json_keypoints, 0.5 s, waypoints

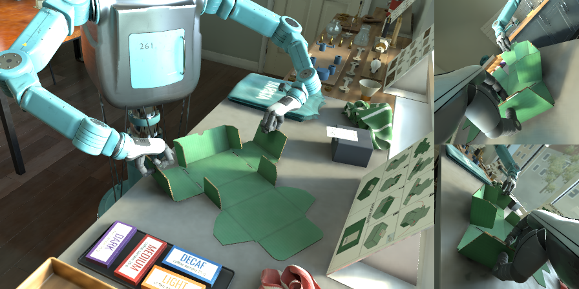R 524 -174 65, 6 34 -94, 16 92 35, 8, tips 17 26 106, 19 55 108, 7 44 74. L 507 202 64, 8 -34 -94, -23 91 -35, 8, tips 17 -26 107, 19 -55 108, 6 -44 74. Base. Camera 1247 -520 688, -68 49 -55, 54 84 8
{"right": {"points": [517.1, -215.0, 177.4, 522.1, -187.0, 60.0, 526.6, -160.9, 69.8], "thumb": [16.7, 26.1, 106.4], "index": [18.7, 54.8, 108.1], "middle": [6.6, 43.9, 73.8]}, "left": {"points": [497.0, 242.6, 176.4, 503.8, 214.7, 59.0, 510.3, 189.0, 68.9], "thumb": [17.2, -26.0, 106.6], "index": [18.7, -55.0, 108.0], "middle": [6.2, -43.6, 74.4]}, "base": [0.0, 0.0, 0.000]}

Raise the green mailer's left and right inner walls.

{"right": {"points": [516.9, -216.3, 176.8, 522.5, -184.9, 60.6, 525.7, -166.4, 67.5], "thumb": [17.8, 36.0, 102.8], "index": [20.1, 47.6, 103.0], "middle": [6.6, 43.9, 70.8]}, "left": {"points": [496.5, 243.1, 175.7, 503.9, 212.2, 59.5, 508.5, 194.0, 66.4], "thumb": [18.1, -35.9, 103.0], "index": [20.1, -48.0, 103.0], "middle": [6.2, -43.5, 71.4]}, "base": [-0.1, 0.1, 0.000]}
